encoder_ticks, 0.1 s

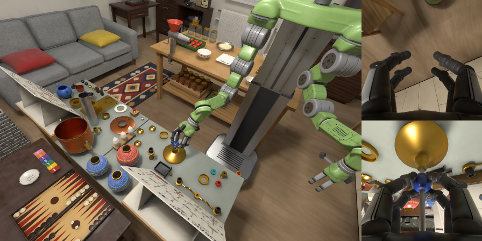R joints 4 12 -1 96 142 91 82, 611 -281 107, 50 -22 -84, 39 92 0, 17, tips 19 -15 146, 18 17 146, -18 15 145, -18 -13 145. L joints 30 -28 86 51 128 138 66, 413 390 183, 0 0 -100, -86 52 0, 42, tips 18 29 146, 18 -29 147, -18 -29 147, -18 29 147. Torso joints 738. Base. Camera 1093 6 883, -60 -35 -72, -58 81 10
2095,2188,2035,3145,3668,3083,2976,17,19,-15,146,18,17,146,-18,15,145,-18,-13,145,2392,1727,3022,2624,3502,3618,2801,42,18,29,146,18,-29,147,-18,-29,147,-18,29,147,738,0,0,2048

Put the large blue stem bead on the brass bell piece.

2097,2188,2024,3127,3683,3045,2995,2,17,-1,140,19,-2,138,-16,0,139,-16,0,140,2392,1728,3021,2623,3502,3618,2801,42,18,29,146,18,-29,147,-18,-29,147,-18,29,147,738,0,0,2048
